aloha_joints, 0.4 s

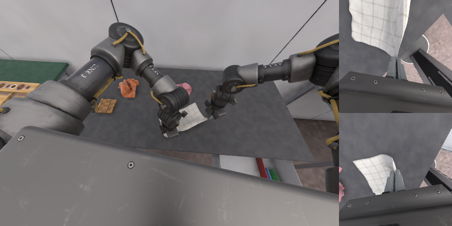R joints 96 16 -126 106 -55 -3 -127, 470 -148 936, 0 1 -100, -83 -56 0, 2. L joints 89 0 -117 126 -68 -16 157, 319 57 937, 0 -1 -100, -83 -56 0, 2. Torso joints 845. Base. Head 12 60. Camera 115 14 1524, 49 10 -87, 21 -98 0
[1.558, -0.003, -2.039, 2.191, -1.182, -0.280, 2.739, 0.02, 1.682, 0.281, -2.192, 1.851, -0.968, -0.049, -2.211, 0.02, 0.845, 0.000, 0.000, 0.000, 0.210, 1.048]

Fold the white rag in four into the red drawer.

[1.560, 0.018, -2.040, 2.185, -1.177, -0.277, 2.713, 0.00, 1.680, 0.271, -2.191, 1.824, -0.967, -0.036, -2.225, 0.00, 0.845, 0.000, 0.000, 0.000, 0.210, 1.048]
